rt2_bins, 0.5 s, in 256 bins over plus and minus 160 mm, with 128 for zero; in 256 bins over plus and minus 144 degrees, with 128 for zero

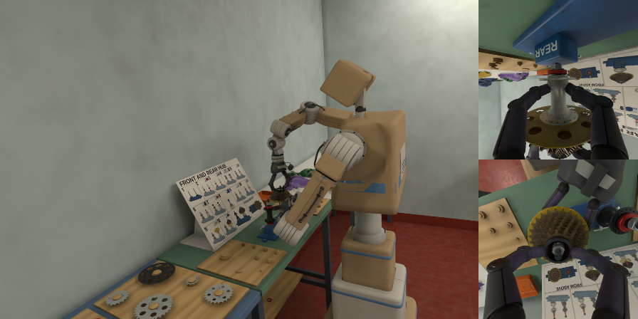R 403 -57 970, 0 -1 -100, 32 95 -1, 36, tips 0 -27 130, 0 26 130. L 400 -53 887, 69 -59 -42, 66 75 1, 17, tips 0 17 144, 0 -17 145. Base. Camera -199 1174 1426, 54 -81 -20, -84 -53 -11

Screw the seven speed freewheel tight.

0 128 128 128 128 128 86 171 128 114 133 128 148 136 128 128 128 128 128 128 249 128 128 128 128 128 128 128 128 128
